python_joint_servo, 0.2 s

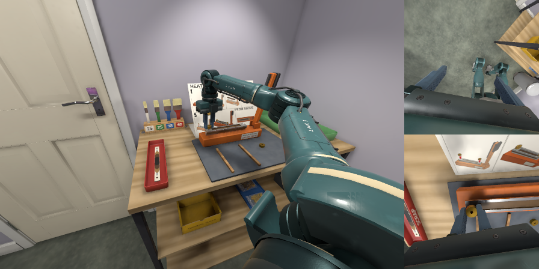R joints 111 61 -101 69 -83 100 -158, 503 -472 108, 0 0 -100, -25 -97 0, 23. L joints -6 125 36 119 -46 94 -136, 309 279 220, 0 0 -100, 0 -100 0, 110. Torso joints 251. Base. Head -42 29. Camera 97 -61 385, 65 -58 -49, -67 -74 0
right.servo_j([1.930, 1.064, -1.765, 1.199, -1.451, 1.746, -2.757])
right.gripper.move(0.023)
left.servo_j([-0.100, 2.184, 0.632, 2.076, -0.800, 1.644, -2.374])
left.gripper.move(0.110)
torso.move(0.251)
base.move(0.000, 0.000, 0.000)
head.move(-0.736, 0.514)

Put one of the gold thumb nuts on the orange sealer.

right.servo_j([1.923, 1.068, -1.766, 1.205, -1.453, 1.737, -2.738])
right.gripper.move(0.000)
